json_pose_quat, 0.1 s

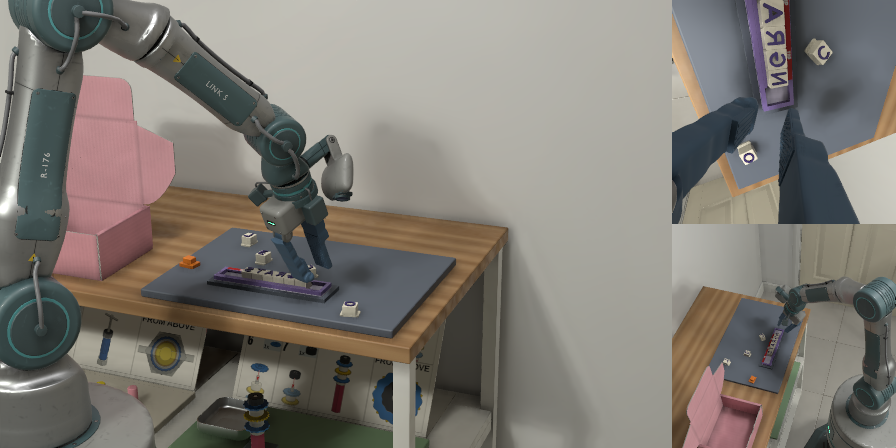R 397 -330 79, 32 -19 -93, 76 -54 37, 28. Base. Camera -1210 -671 739, 92 18 -34, 18 -98 -2
{"arm": {"position": [0.397, -0.330, 0.079], "rotation": [0.159, 0.871, 0.454, 0.101], "gripper": 0.028}, "base": [0.000, 0.000, 0.000]}

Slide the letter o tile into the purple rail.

{"arm": {"position": [0.374, -0.353, 0.079], "rotation": [0.161, 0.941, 0.294, 0.057]}}
